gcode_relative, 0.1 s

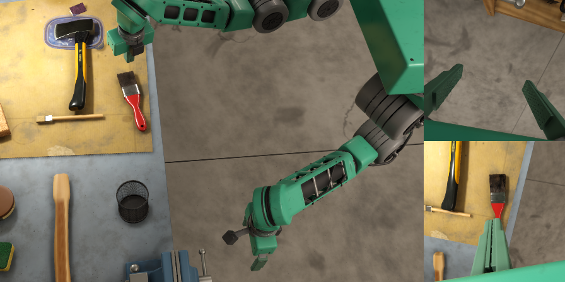R 516 -152 1069, 7 -15 -99, -91 -41 0, 0. L 247 370 973, 0 0 -100, 0 -100 0, 104. Camera 521 725 2105, -16 -50 -85, -98 14 11

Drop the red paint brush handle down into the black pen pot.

T1 G91 G1 X0.0 Y-2.3 Z-3.3 A0.5 B0.3 C-0.2 S0.0
